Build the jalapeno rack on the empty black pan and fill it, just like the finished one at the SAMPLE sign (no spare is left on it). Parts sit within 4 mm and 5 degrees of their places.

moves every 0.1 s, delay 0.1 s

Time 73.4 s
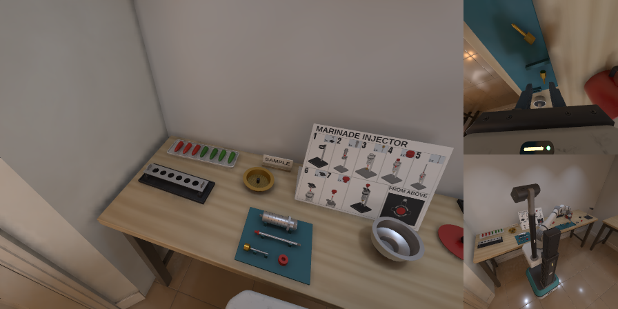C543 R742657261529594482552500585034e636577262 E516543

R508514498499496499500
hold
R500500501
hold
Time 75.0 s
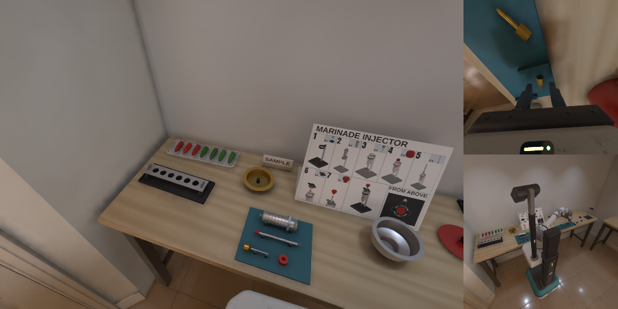C543 R744666261530594482551500586034e639584262 E516543

R500511500
R500505500
hold
hold
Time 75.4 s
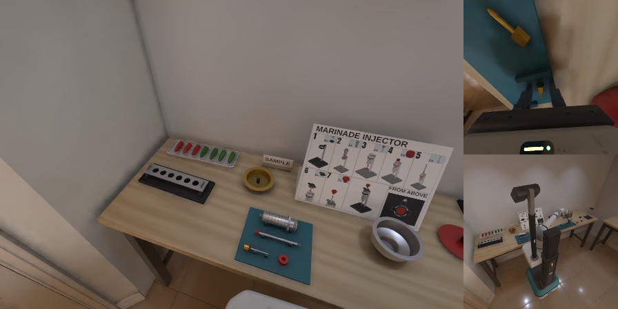C543 R744670262530594482551500586034e639586262 E516543

R499499500501500500466
hold
hold
hold
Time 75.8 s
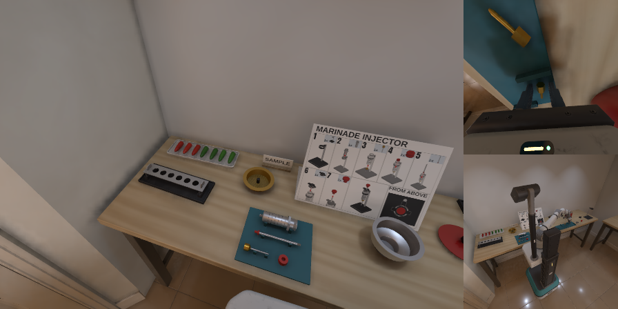C543 R744670262530594483551499586023e639585262 E516543

hold
R500500500
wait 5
R500501501
hold
hold
hold
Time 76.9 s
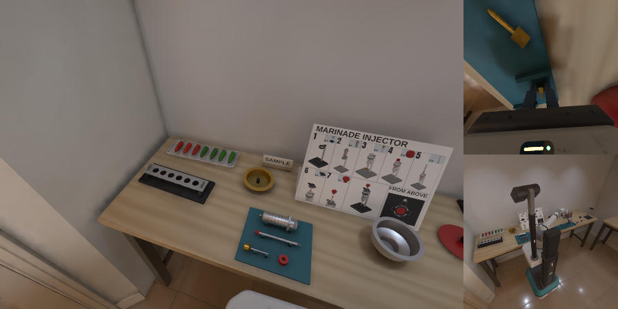C543 R744670262530594483551499586017e639585262 E516543

R500493500
R498484500500501501500
R490474503500505500500
R480469508500509500500
R469465513500514500500
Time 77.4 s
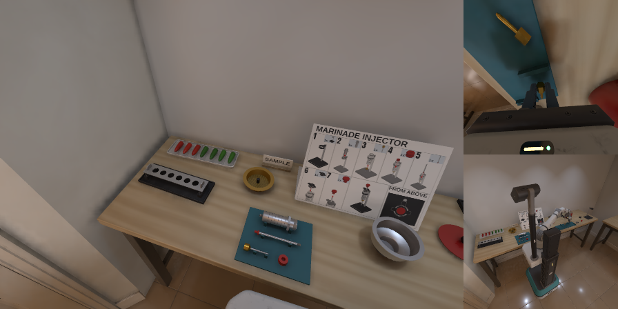C543 R741663263529594482555499583017e635576263 E516543

R462467515500518501500
R458469516500519501500
R457472516500519501500
R455476518500518501500
